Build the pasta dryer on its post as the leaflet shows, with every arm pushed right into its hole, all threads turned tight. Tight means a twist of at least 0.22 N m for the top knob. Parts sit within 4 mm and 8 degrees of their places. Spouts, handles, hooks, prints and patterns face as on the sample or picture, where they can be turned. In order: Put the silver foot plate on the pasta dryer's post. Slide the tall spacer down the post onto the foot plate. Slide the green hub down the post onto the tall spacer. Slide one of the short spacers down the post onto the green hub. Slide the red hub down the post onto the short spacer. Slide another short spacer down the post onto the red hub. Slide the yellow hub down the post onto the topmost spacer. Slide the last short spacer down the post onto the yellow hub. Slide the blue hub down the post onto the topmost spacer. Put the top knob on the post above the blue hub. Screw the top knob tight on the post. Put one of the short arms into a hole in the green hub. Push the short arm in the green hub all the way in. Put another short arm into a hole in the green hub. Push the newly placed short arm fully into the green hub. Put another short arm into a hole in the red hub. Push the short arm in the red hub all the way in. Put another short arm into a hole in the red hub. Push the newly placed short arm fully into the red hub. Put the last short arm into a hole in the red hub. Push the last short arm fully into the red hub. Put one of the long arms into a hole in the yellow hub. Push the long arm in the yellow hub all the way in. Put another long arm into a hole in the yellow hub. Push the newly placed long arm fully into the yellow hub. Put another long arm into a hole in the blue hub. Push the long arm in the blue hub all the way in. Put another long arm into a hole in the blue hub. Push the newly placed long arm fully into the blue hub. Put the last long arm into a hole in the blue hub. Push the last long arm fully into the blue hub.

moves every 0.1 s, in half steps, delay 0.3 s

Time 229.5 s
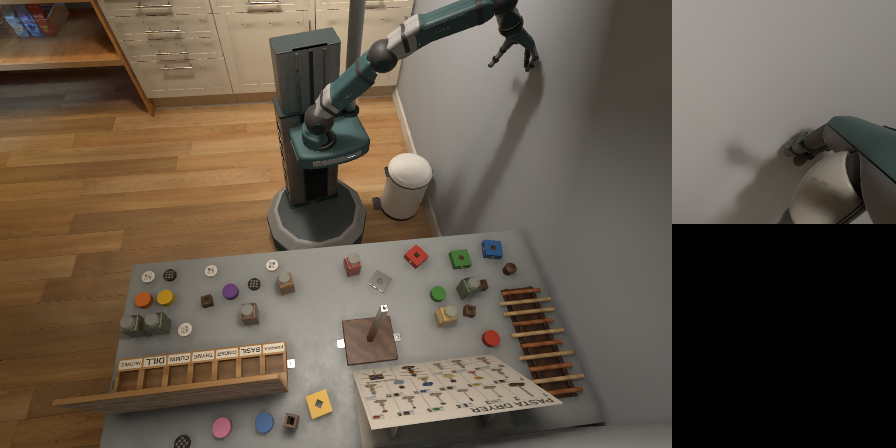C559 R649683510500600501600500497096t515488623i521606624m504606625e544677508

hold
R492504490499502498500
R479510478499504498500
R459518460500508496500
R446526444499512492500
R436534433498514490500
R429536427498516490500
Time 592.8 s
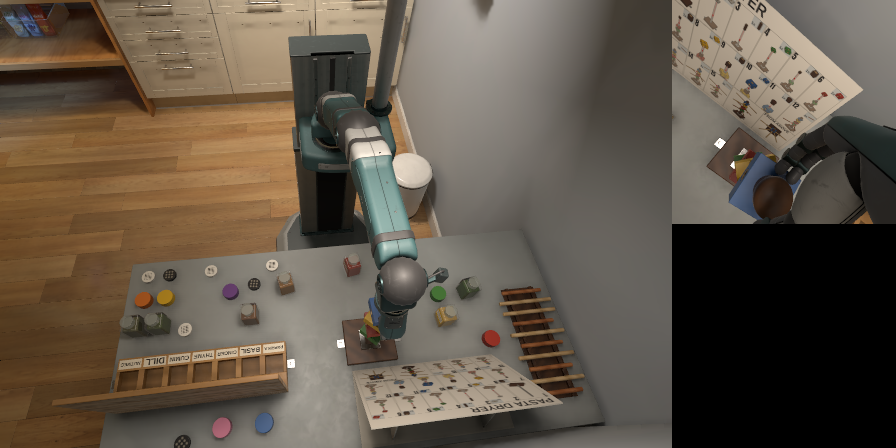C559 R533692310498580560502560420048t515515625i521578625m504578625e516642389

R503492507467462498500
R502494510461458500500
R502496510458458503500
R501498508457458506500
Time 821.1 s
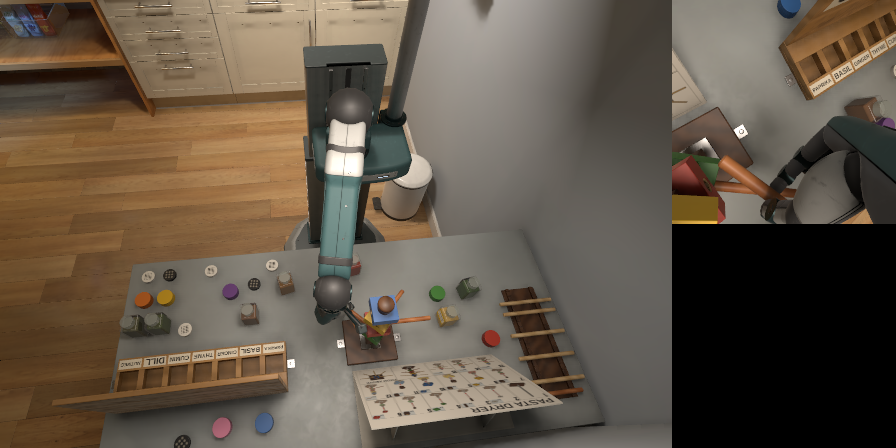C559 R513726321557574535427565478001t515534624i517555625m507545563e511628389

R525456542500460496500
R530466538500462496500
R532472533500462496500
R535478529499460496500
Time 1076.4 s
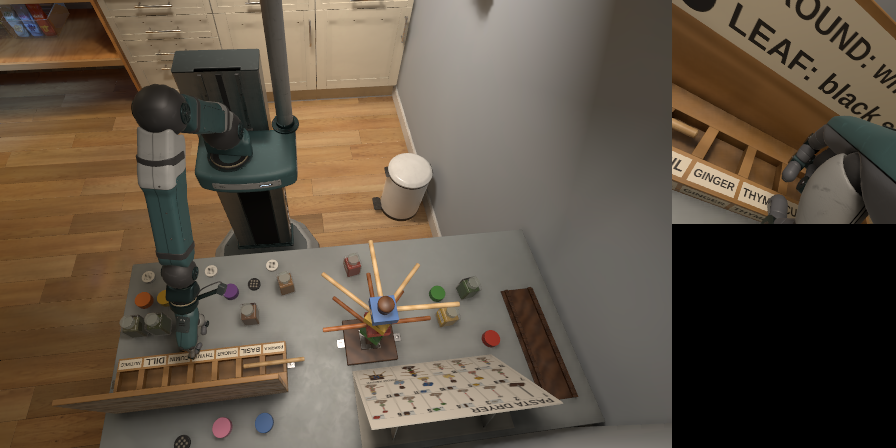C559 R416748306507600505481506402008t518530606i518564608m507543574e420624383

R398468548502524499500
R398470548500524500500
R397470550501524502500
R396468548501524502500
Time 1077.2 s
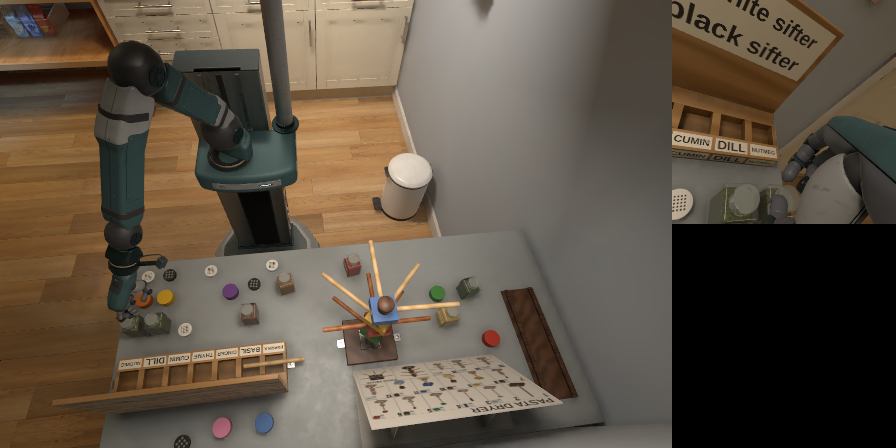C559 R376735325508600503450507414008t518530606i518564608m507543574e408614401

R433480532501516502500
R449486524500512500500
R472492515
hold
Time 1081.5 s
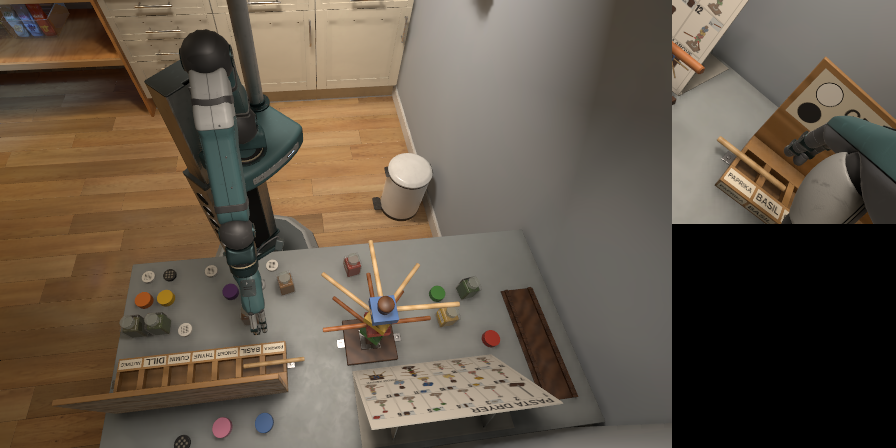C559 R459728321505600507508506401096t515488623i521606624m504606625e441612408

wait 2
R501510487498500501500t500511502i500492501m500493500
R502524471496498501500t500518501i500484501m500487500
R504538454494496502500t500517501m500487500
R506548442490496502500t500513500i500488500m500487500
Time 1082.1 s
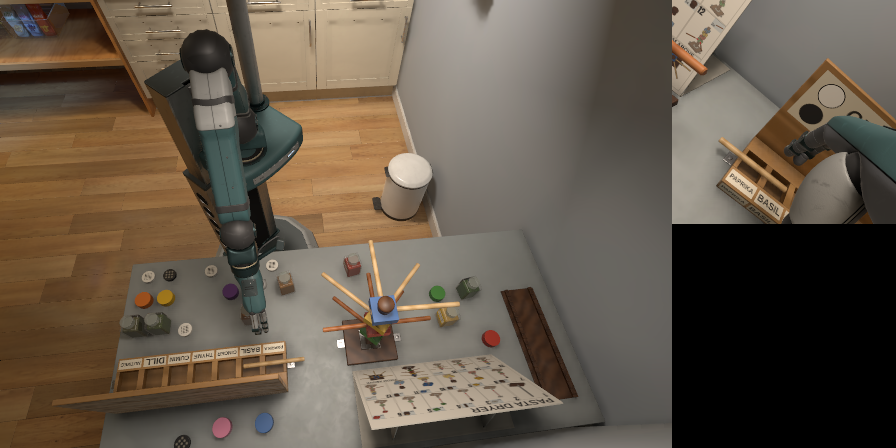C559 R460728321505600507508506401096t515488623i521606624m504606625e441612408

R506556433488496502500t500514500i500488500m500487500
R505558429488494502500t500514500i500487500m500488500
R505556429488496502500t500513500i500488500m500488500
R504550438490496502500t500510500i500488500m500488500
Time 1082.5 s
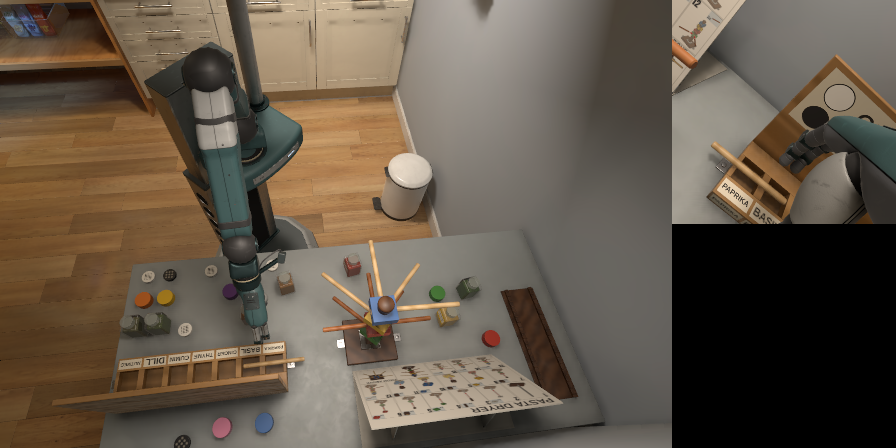C559 R461735313504600503511503401070t515506624i521589625m505592625e443617399

R502538454492496501500t500509500i500488500m500488500
R501526470494498502500t500508500i500489500m500488500
R501512485t500504500i500495500m499494500
Rt500503500i500497500m499495500
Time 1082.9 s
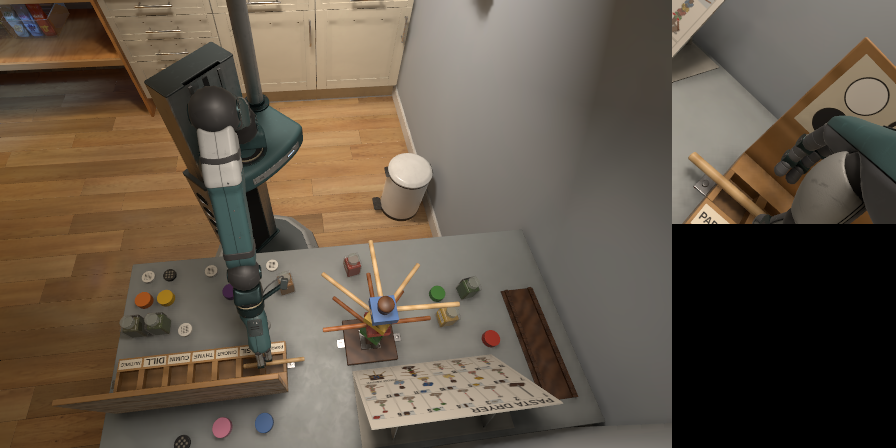C559 R462747299502600496514496401039t515521624i521574625m505577625e445628385

R500498500498500501500t500501500m500499500
R500500500t500503499i500496499m500499500
Rt500502500i500499500m500498500
R500504500t500503500i500498500m500499500
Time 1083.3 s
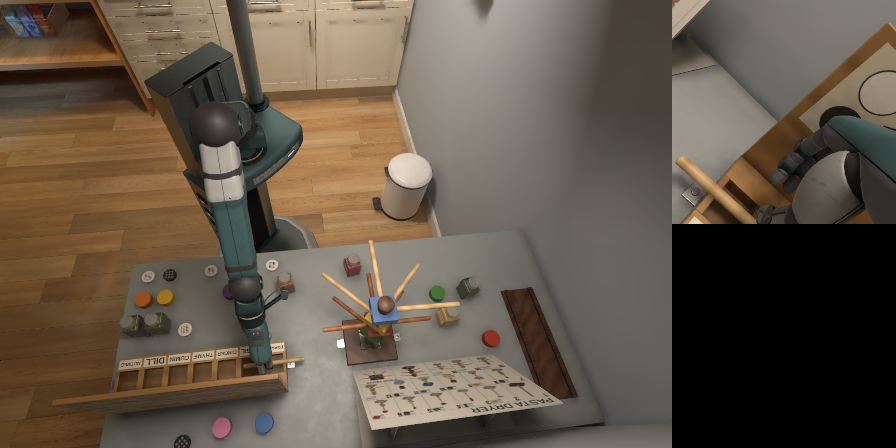C559 R462750295501600494515494401023t515528624i521564625m504566625e445632381

R501520497502502499500t500506499i500496499m500498499
R503538497503504497500t500501500i500499500m500499500
R504550494505504496500t500499500i500502500
R502552495t500497501
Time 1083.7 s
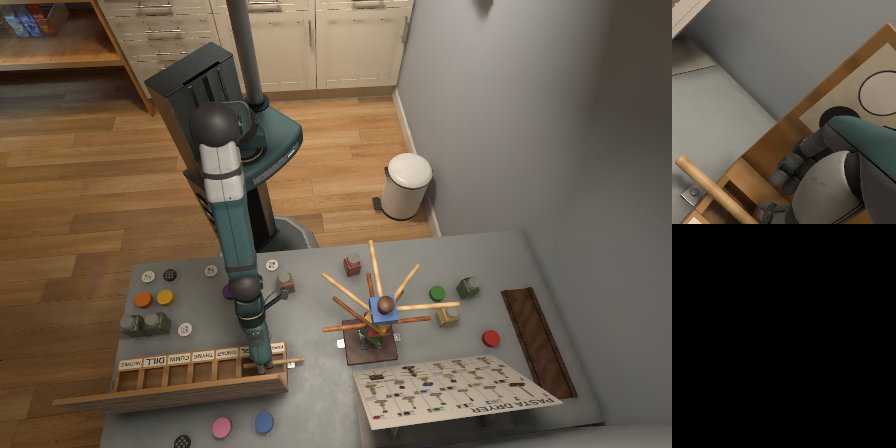C559 R462750295501600493515493401018t515530624i521562625m504564625e445632381

R503546497502502499500
R502538499502502499500
R502532499
R500528500
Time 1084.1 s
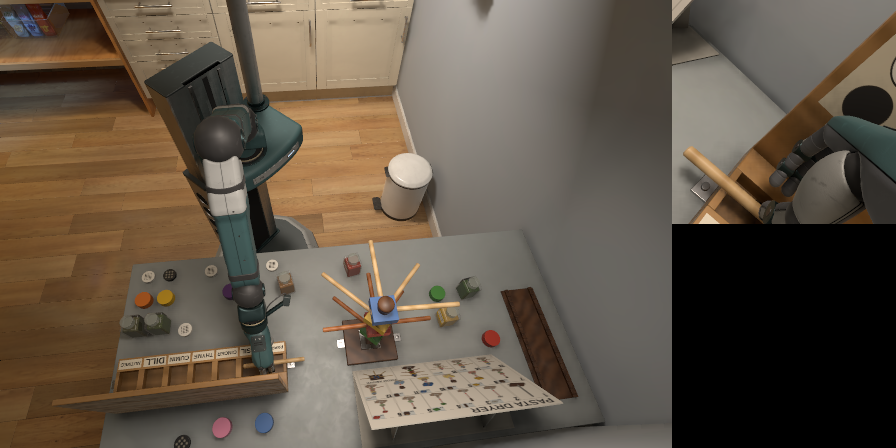C559 R463759294503600496513496401016t515531624i521562625m504563625e446638376

R500518500
hold
hold
hold
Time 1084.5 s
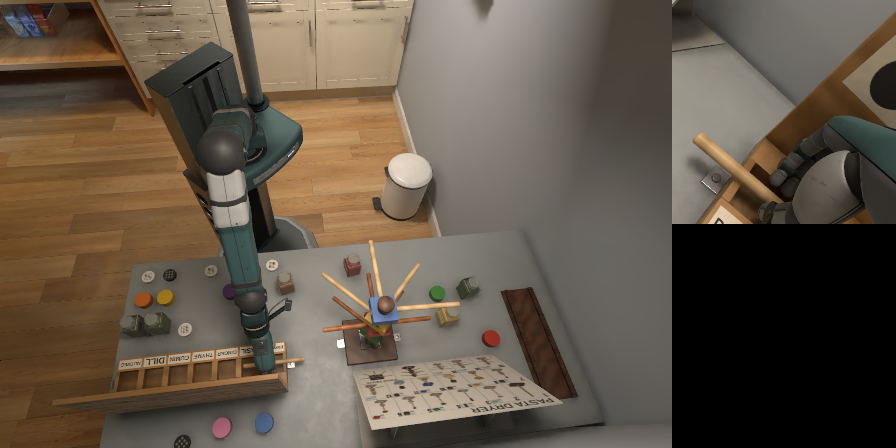C559 R463766294503600497512497401018t515530625i521563625m504563625e446643373

Rt500506500i500496500m500495500
hold
Rt500506500i500496500m500495500
Rt500505500i500496500m500495500
Rt500503499i500499500m500499500
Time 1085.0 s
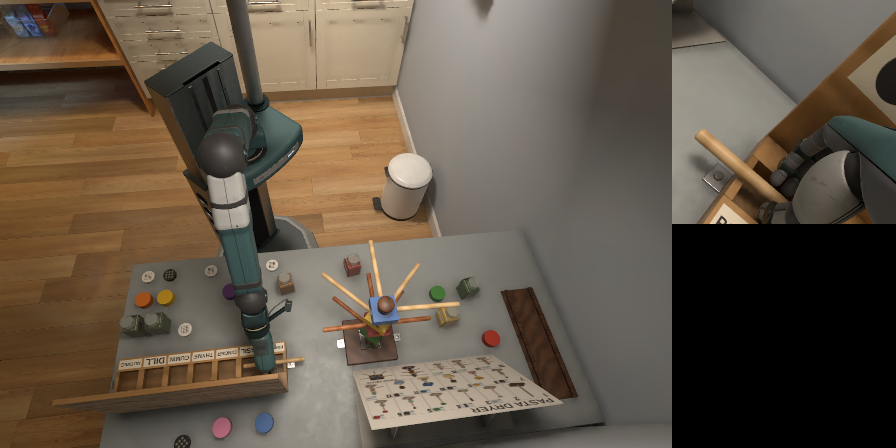C559 R463767293503600497512496401016t515531625i521562625m504562625e447643373

Rt501510496i500495498m500497498
Rt501517493i500491496m501496497
Rt502519493i500489496m501494497
hold
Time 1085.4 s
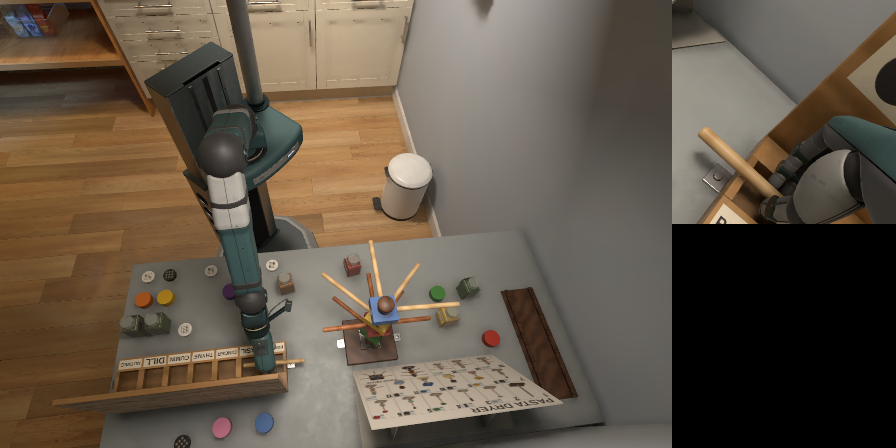C559 R463767293503600497512496401009t515535625i521559626m504558626e447643373

Rt501517494i499489496
hold
Rm500493497
hold
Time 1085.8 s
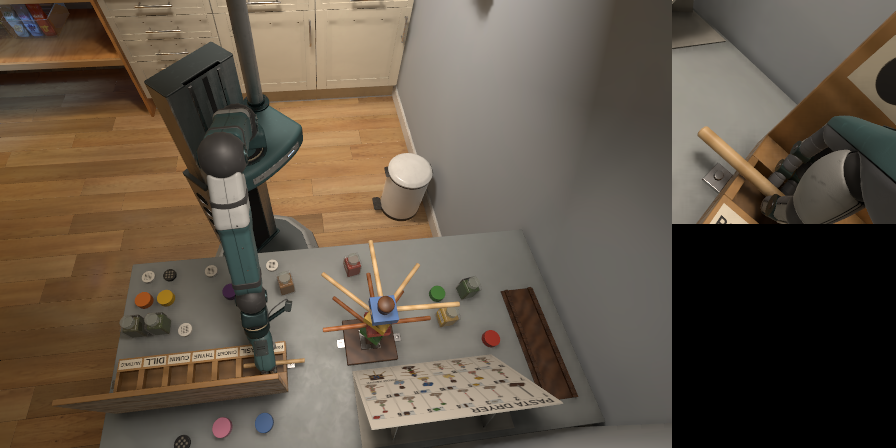C559 R463767293503600497512496401007t516537624i522559625m505559625e447643373

R500490500
R500470500
R502454506501494504500
R507448512502486510500
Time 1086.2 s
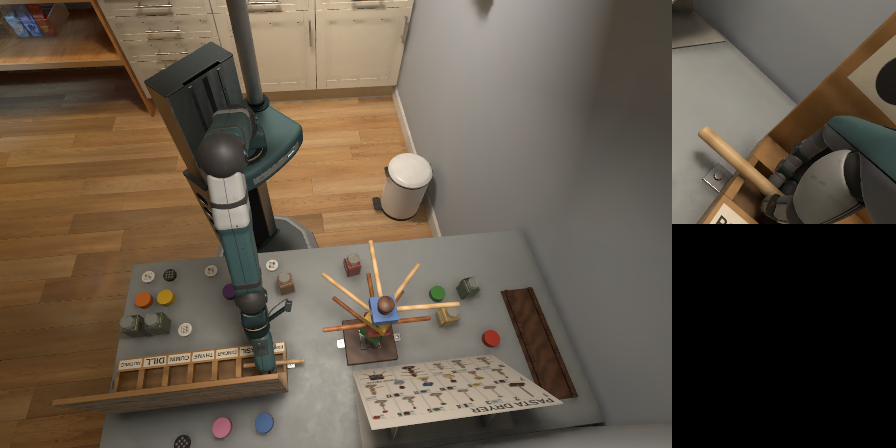C559 R463767293503600497512497401007t516537624i521559625m505558625e447643373

R512450519504478516500
R514456525505472519500
R515460528506468521500
R516462530506468521500
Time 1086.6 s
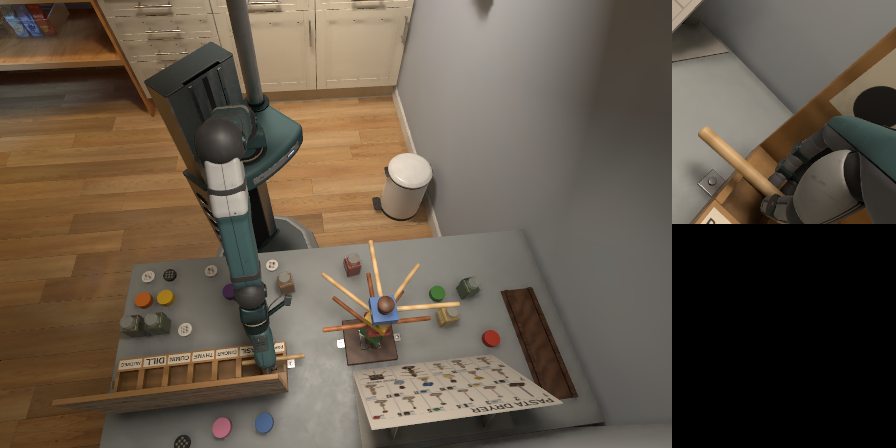C559 R464758295499600498518498402007t516537624i521559625m504558625e446638376

R515464528505468519500
R515464528505468519500
R516464526505466519500
R516466524505466519500
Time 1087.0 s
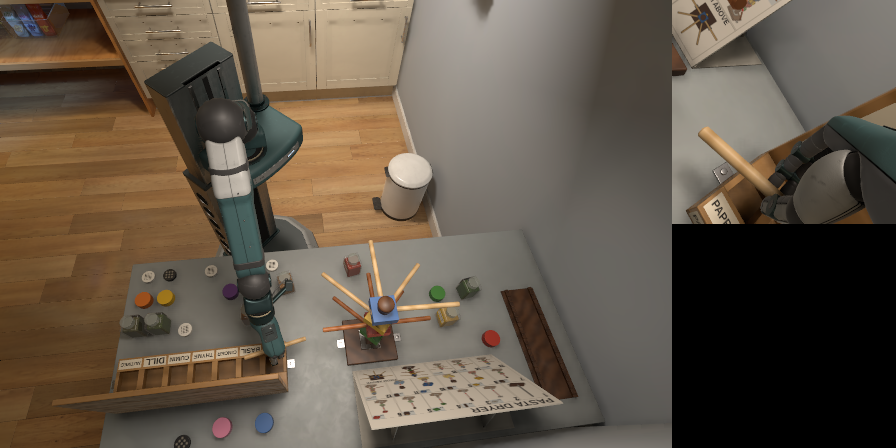C559 R466750301485599499539506408007t516537624i521559625m504558625e447631383

R517468521505466519500
R516470520505466519500
R517472517505466518500
R519474516505466518500
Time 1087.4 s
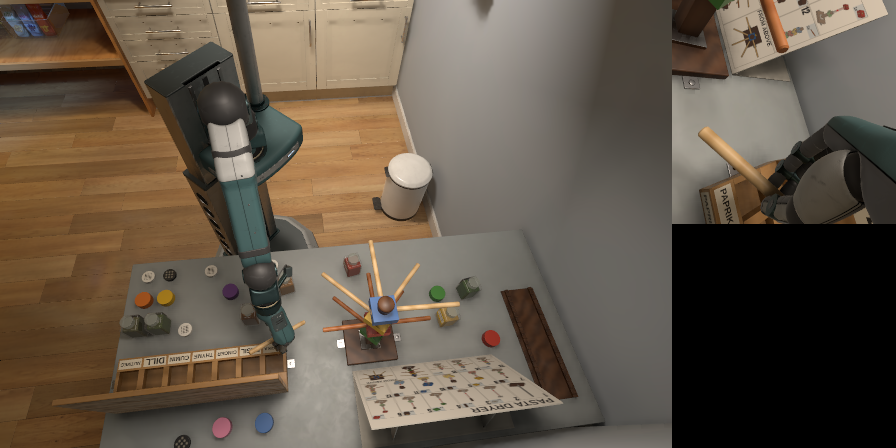C559 R468743306471596497559515420007t516537624i521559625m504558625e449626388

R520474514506466517500
R519474510506466517500
R517478506504466516500
R519480505504466516500
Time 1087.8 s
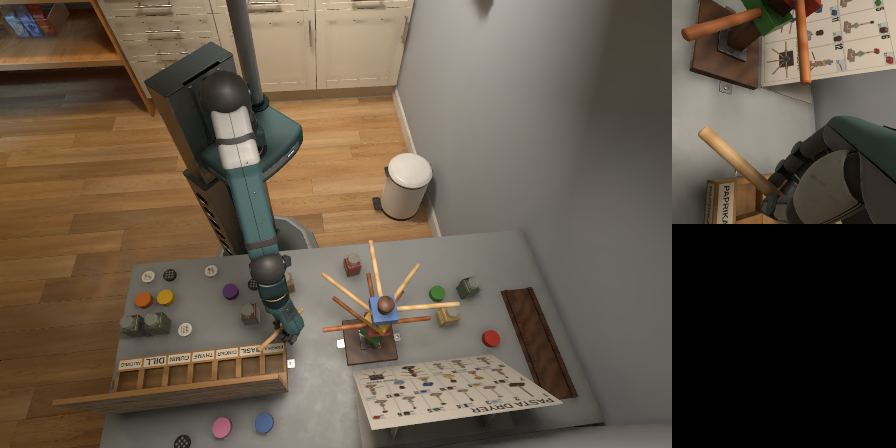C559 R471737309461592492574526438007t516537624i521559625m504558625e450623392

R519480504504466516500
R520480501506464515500
R520480501506464515500
R520482501505464513500
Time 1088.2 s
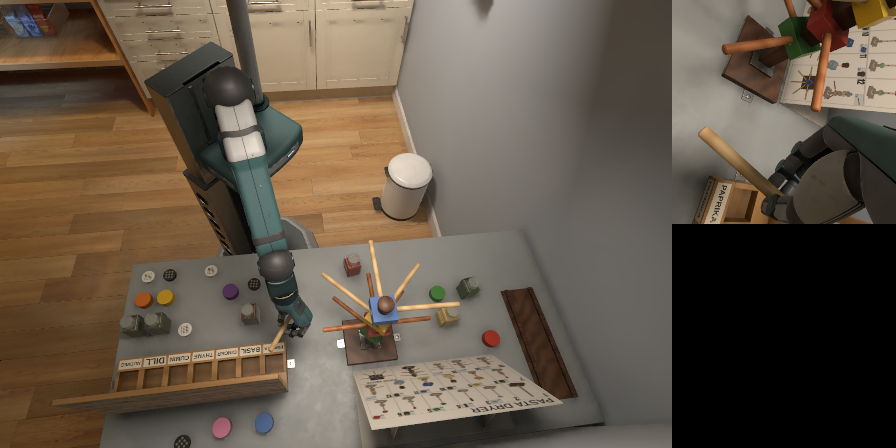C559 R474733310454588485582535455007t516537624i521559625m504558625e452622394

R518482502503464514500
R518482502505464513500
R520480501505464513500
R520482501504464511500
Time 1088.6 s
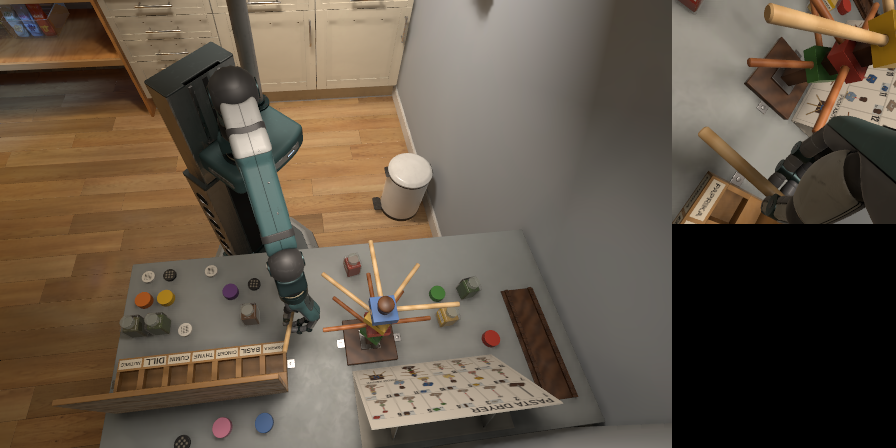C559 R479728310450583474586547481007t516537624i521559625m504558625e453622395

R517482500504464511500
R518480502504464511500
R517480500504464511500
R517480500506464510500
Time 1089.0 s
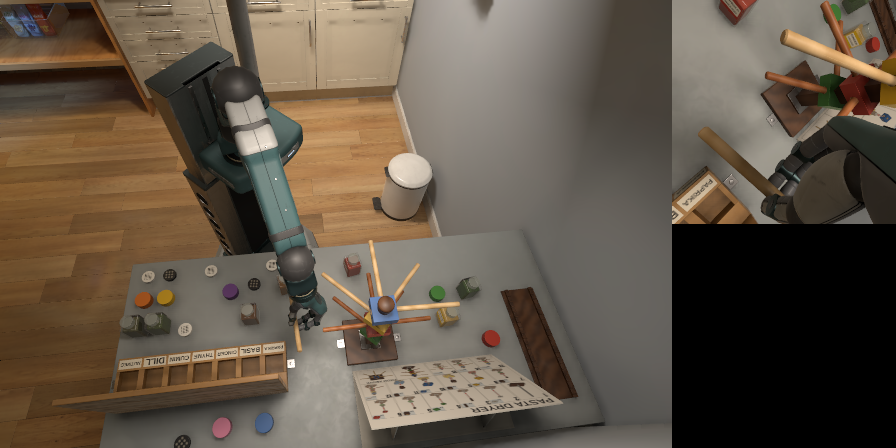C559 R483724310451579463584555505007t516537624i521559625m504558625e455622395

R517482500506464510500
R518480502506464510500
R516480502505464509500t502516494
R515478501505462509500
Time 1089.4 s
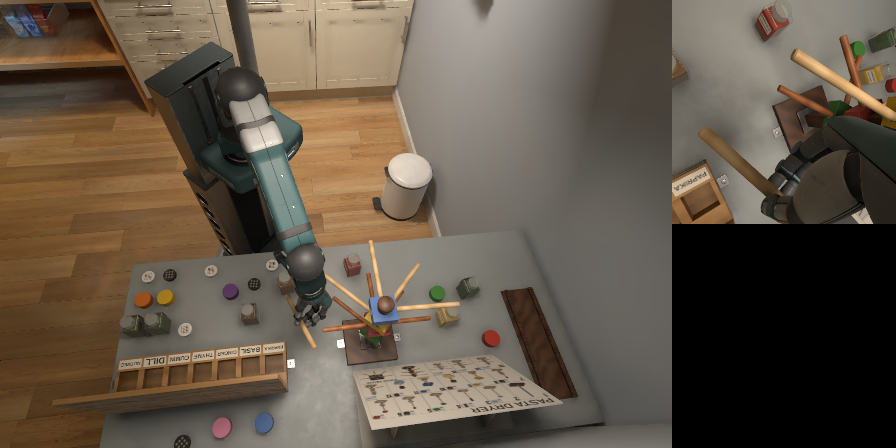C559 R486720310455577454574561528007t516537624i521559625m504558625e457622395

R515480499505462509500
R516480498505462509500
R517480500507464508500
R517478500507464508500
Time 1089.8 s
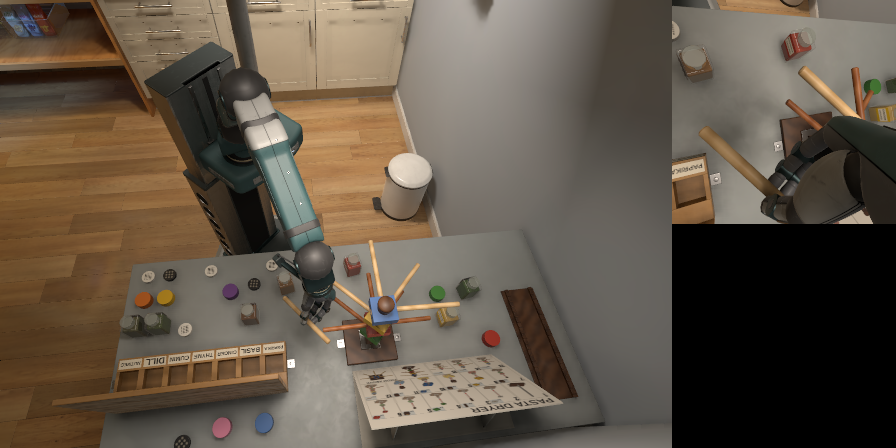C559 R489716310462576447562563546007t516537624i521559625m504558625e459623395

R516480498507462508500
R516480498507462506500
R517480500507462506500
R517478500507464506500
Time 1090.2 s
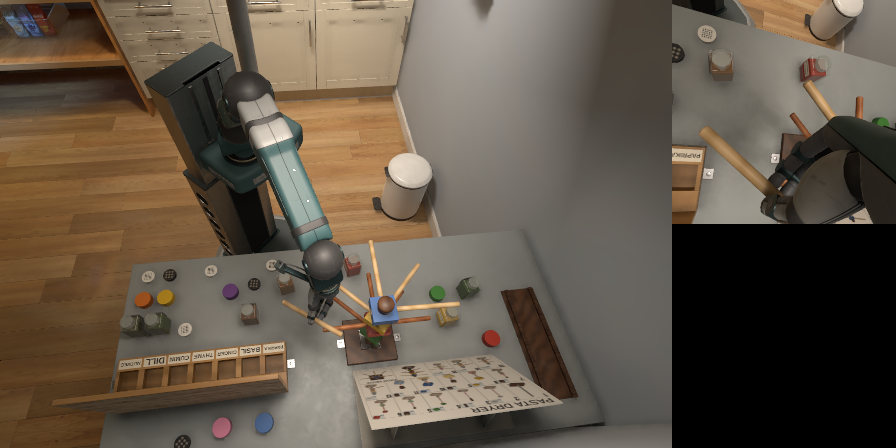C559 R494711309474576441541564565007t516537624i521559625m504558625e460624395

R516478498508464505500
R516478496508462505500
R514480497508464503500
R513482499506472504500
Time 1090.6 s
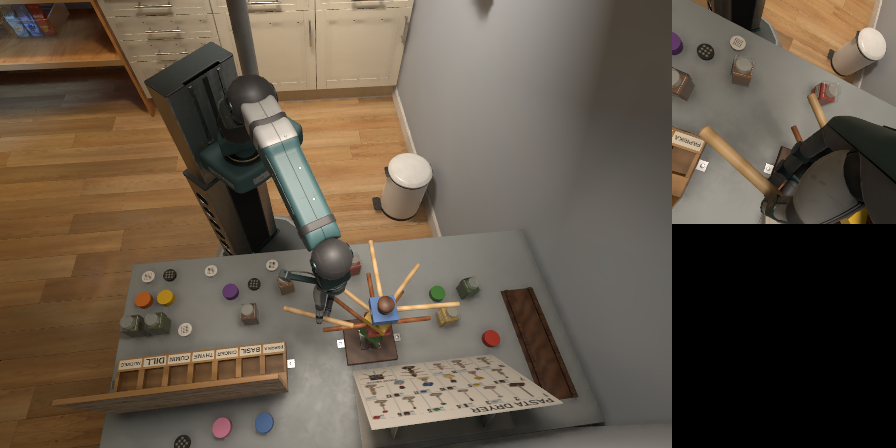C559 R498707309487579440519562576007t516537624i521559625m504558625e462625394

R511486500505476502500
R510488498505478502500
R507490497504484500500
R504494499503492501500
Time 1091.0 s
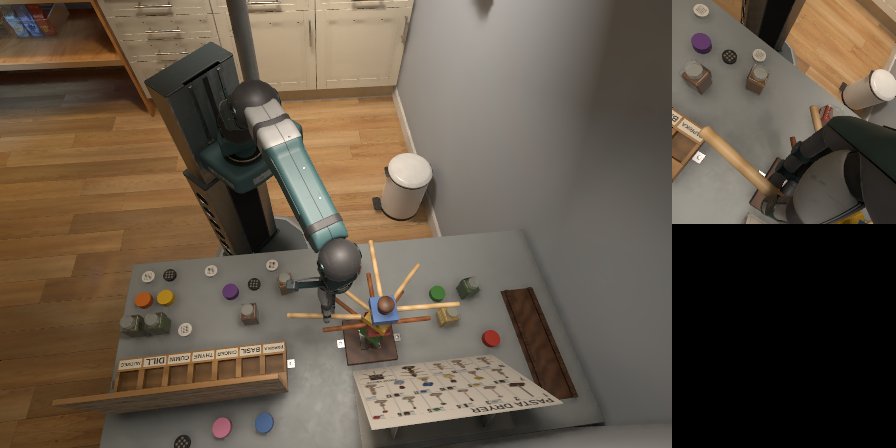C559 R501703309499582442499558582007t516537624i521559625m504558625e464627392

hold
hold
hold
R506500498505498502500
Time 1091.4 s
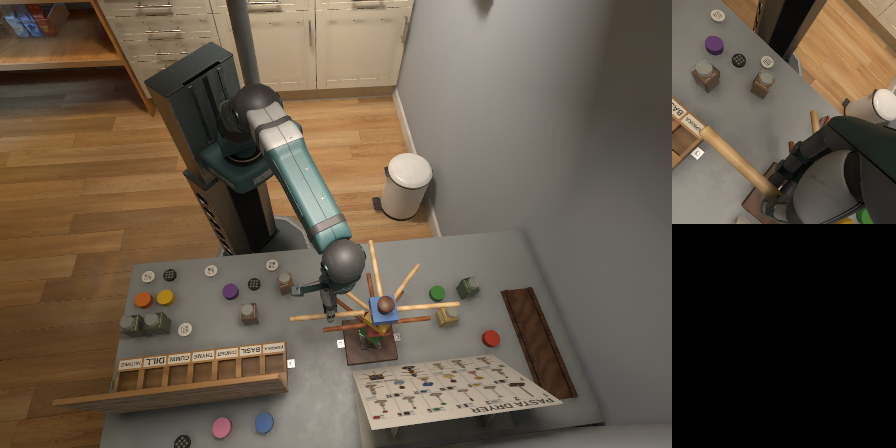C559 R503702309503583445490555583007t516537624i521559625m504558625e465629391

R510500498510496505500
R514500497513496506500
R514500497511496506500
R517500500508496503500
R518500502
